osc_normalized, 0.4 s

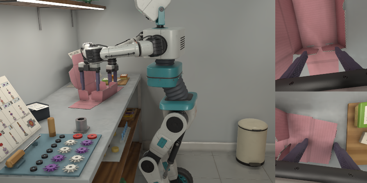R 490 -230 14, 0 3 -100, -1 -100 -3, 85. L 489 134 86, 1 0 -100, -100 0 -1, 91. Base. Camera -323 1683 512, 30 -92 -25, -95 -30 -3

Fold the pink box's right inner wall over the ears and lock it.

[0.001, 0.005, 0.006, -0.015, -0.002, 0.005, -0.19, 0.000, 0.000, 0.000, 0.000, 0.000, 0.000, -0.44, 0.000, 0.000, 0.000]
